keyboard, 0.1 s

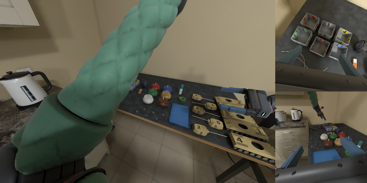R 394 253 339, -79 17 58, 54 -23 81, 110. L -187 335 813, 13 82 56, 97 0 -24, 110. Camera 492, 0 54 84, 100 1 0

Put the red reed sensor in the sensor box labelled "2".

L> w1
